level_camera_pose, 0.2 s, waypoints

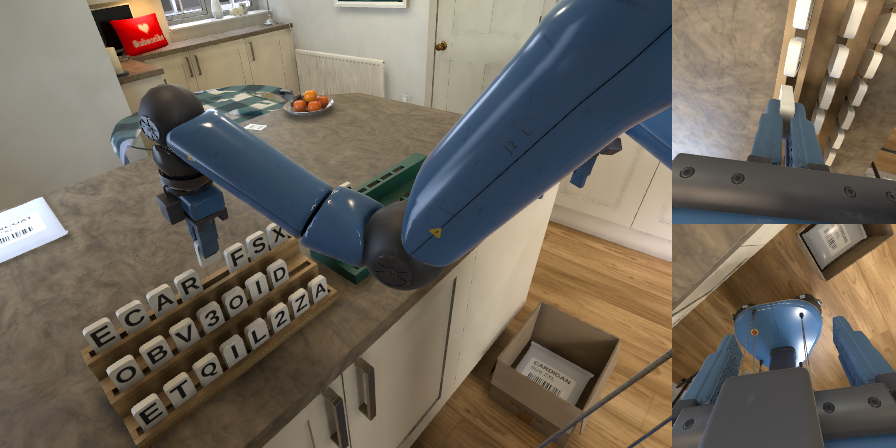R 432 433 701, -2 100 4, 95 1 31, 94. L -242 364 486, -13 98 13, 68 19 -71, 11. Base. Camera 549, -5 57 82, 100 8 0
R608608425498600504595501531094 L440591372487598513568519429011 B500500500

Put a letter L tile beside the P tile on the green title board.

L443583374481596519567527431000
